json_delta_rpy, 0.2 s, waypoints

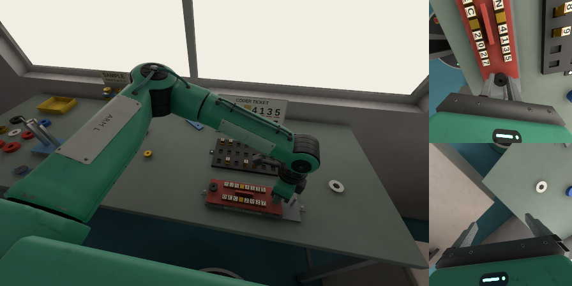R 428 -549 231, 0 -1 -100, 58 81 -1, 110. L 417 -145 56, 0 0 -100, 92 -39 0, 29. Base. Camera 133 10 561, 69 12 -72, 17 -99 0

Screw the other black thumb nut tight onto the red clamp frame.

{"right": {"position": {"x": 0.6, "y": 0.2, "z": -0.2}}, "left": {"position": {"x": 0.3, "y": -0.3, "z": -1.2}, "rotation": {"roll": 0.2, "pitch": -0.4, "yaw": -25.0}, "grip": 0.21}, "base": {"forward": 0.8, "left": -0.5, "turn_left": 0.0}}
